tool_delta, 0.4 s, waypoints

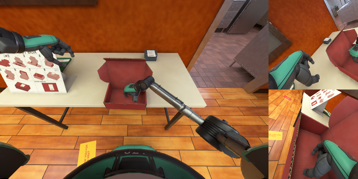R -32 533 350, 0 100 0, -88 0 47, 38, tips 19 2 124, 17 67 123, 6 44 70, -10 41 62, -22 40 56. L -297 229 353, 15 95 27, -41 31 -86, 25, tips 15 -19 124, 15 -75 125, 6 -43 74, -10 -40 66, -22 -39 60. Base. Head 0 48. Camera 1349, 0 78 62, 100 0 0

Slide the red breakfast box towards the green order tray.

R464552518500499498484t497529498i500496500m500500498r500500498l500501499 L497497504499500500499t500499500i500500500m500500500r500500500l500500500 B500500500
